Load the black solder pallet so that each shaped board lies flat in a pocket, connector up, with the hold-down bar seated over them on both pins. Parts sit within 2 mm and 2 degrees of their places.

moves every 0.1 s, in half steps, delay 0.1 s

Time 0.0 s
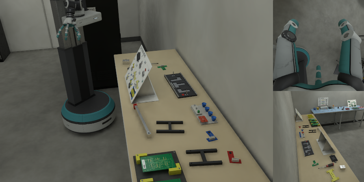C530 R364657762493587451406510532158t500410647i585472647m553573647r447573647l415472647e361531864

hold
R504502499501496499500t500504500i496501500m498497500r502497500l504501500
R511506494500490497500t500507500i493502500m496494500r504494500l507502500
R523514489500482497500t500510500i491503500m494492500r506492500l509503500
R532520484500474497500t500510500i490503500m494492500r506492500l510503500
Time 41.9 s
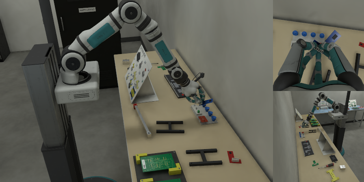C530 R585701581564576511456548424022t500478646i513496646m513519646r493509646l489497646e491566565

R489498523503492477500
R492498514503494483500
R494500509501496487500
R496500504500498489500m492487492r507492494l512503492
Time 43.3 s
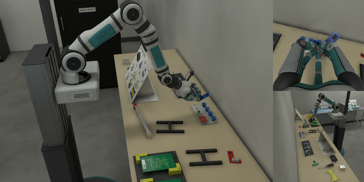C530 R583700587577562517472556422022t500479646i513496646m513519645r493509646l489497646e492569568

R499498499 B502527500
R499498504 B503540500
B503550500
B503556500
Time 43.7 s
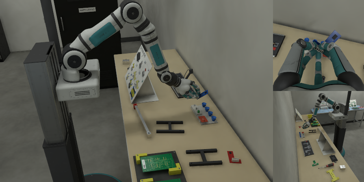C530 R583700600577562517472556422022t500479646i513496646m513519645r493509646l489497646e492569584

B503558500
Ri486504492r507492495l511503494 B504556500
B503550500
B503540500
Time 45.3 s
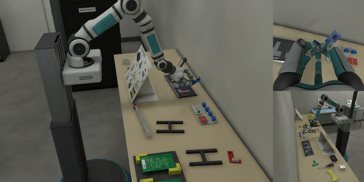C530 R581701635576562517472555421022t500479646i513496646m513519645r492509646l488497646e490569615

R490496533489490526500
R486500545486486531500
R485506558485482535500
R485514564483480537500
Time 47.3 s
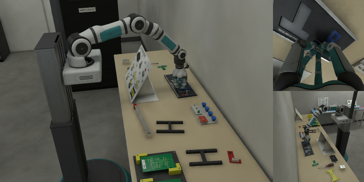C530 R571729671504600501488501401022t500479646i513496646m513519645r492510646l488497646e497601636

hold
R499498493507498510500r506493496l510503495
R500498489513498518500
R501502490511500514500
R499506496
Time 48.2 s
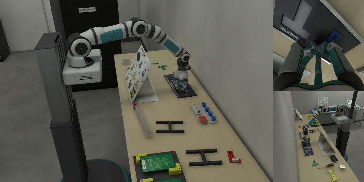C530 R571731670493599509488508401022t500479646i513496646m513519645r492510647l488497647e500608633

R500500497503500500500
R501498499504500499500
R501498499504500496500
R500500497504500493500
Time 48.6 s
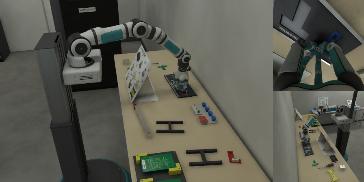C530 R571732670493599511488510401022t500479646i513496646m513519645r492510647l488497647e500607632

R497502497504500493500
R496502496503500491500
R497500494
R499498496499500496500
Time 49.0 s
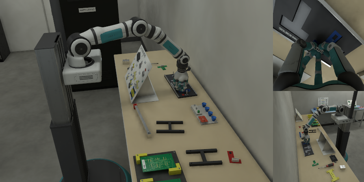C530 R571733669499599513488513401022t500479646i513496646m513519645r492510647l488497647e499604632

R497502497493500499500
R497502500489500497500
R497504500486500497500
R497502500489500497500
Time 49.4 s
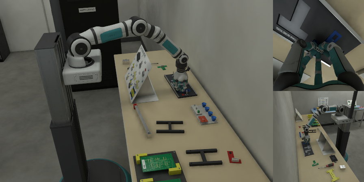C530 R571734669500600507489507401022t500479646i513496646m513519645r492510647l488497647e499606634

R497500500491500497500
R497498500
R496498499497500500500
hold
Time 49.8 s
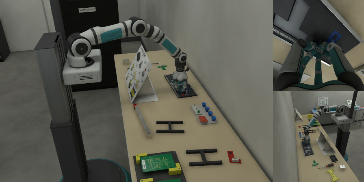C530 R571734670501600501489502401022t500478646i513496646m513519645r492510647l488497647e498606636

Ri487504493r507493495l510502494
hold
Rt500510495i489504494m493487493r506495496l509502495
hold
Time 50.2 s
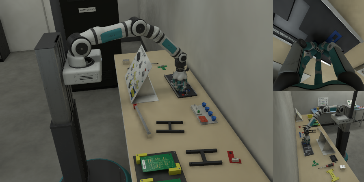C530 R571734670501600501489501401022t500478646i513496647m513519645r492509646l488497647e498606636

Rt500508497i491503496m495490495r504496497l506501497
Rt500503499i497501499m498496498r501499499l502500499
Rt500500499i500500499m500500499r499500500l499500500
Rt500500499i500500499m500501500r500501500
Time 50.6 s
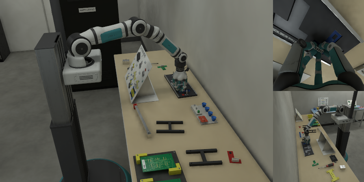C530 R571734670501600501489501401023t500478646i514495647m514519646r492510647l488497647e498606636

R499498499t500499500i500500499r500501500l499500500
Rt500499500i501500500m500501500r499501500l499499500
Rt500497500i503499500m502502500r498503500l497499500
Rt500496500i504499500m503503500r497504500l495498500
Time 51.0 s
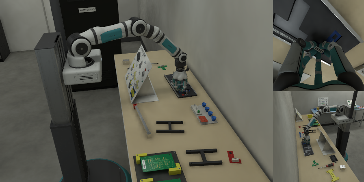C530 R571734670501600501489501401026t500476646i516495647m514521646r491511647l487496647e498606636

Rt500497500m502502500l495498500
Rt500499500i501499500m500500499r499502500l497499500
Rt500502500m499499500l499500500
Rt500503500m498498500
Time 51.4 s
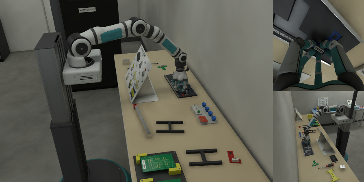C530 R571734670501600501489501401032t500473646i519494647m516523646r489514646l483495646e498606636

Rt500503500m498498500
Rt500502500m498497500
hold
R497492497t500501500m498497500l501500500
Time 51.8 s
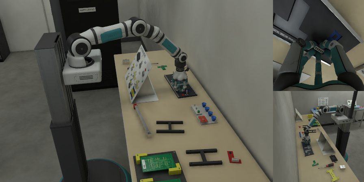C530 R571734670501600501489501401028t500476646i518494647m514520646r489514646l483495646e498606636

R499468496501500499500t500497500i506498500m501501500r497505500l495498500
R500440492503498494500t500493500i511497500m504505500r493510500l490496500
R501422479506494486500t500492500i510497500m505506500r493510500l488496500
R500416463508492477500t500496500m503504500
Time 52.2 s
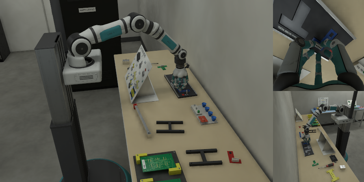C530 R571724668506600503491504400041t500470646i526491647m517523646r484521646l476492646e496594634

R504420448510488467500
R505428438511488463500
R507440431508488460500
R508450429507488459500
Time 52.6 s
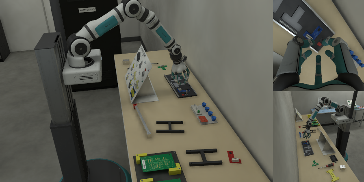C530 R573708656532594512502512401045t500469646i529490647m518525646r482524646l471491646e490572625

R508462426502490458500m500500501
R508470426500492455500
R507480436500490458500
R505488443497492463500
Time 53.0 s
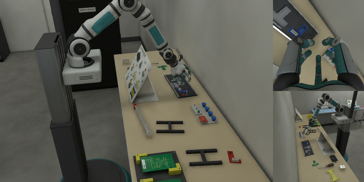C530 R576701641559579516513511401046t500469646i529490647m518525647r482525646l471491646e487565617

R504494456496496470500
R503498469496496476500
R501500479497496480500
R500500486497498483500
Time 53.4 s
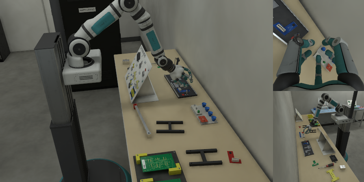C530 R577700635572567517518505402046t500469646i529490647m518525647r482525646l471491646e488566614

R499500490497498489500
R499498493499498493500
hold
R499498499500500497500
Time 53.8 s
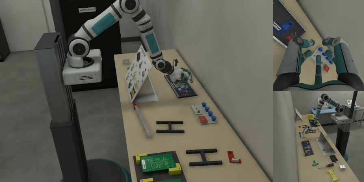C530 R578700633576563517520502402046t500469646i529490647m518525647r482525646l471491646e489567614

hold
hold
hold
B500494500
B500483500
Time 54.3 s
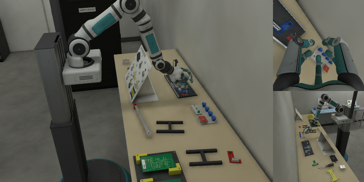C530 R578700633576563516520502402046t500469646i529490647m518525647r482525646l471491646e490568614

B501471500
B501461500
B501451500
B501444500
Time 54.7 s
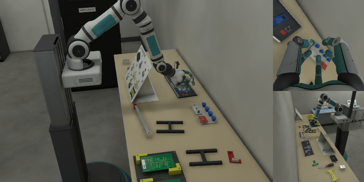C530 R579700620576563516519502402045t500469646i529490647m518525647r482525646l471491646e492568597

B502439500
B502436499
B502434499
B502435500
